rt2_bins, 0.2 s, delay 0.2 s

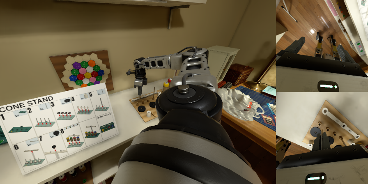R 300 -613 119, 0 0 -100, 17 -99 0, 7. L 338 149 310, 0 0 -100, 0 -100 0, 110. Base. Head -66 35. Camera 74 -81 540, 33 -74 -58, -91 -41 0

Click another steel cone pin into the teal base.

0 129 128 128 128 128 128 255 128 129 128 128 128 128 0 145 129 144 128 128
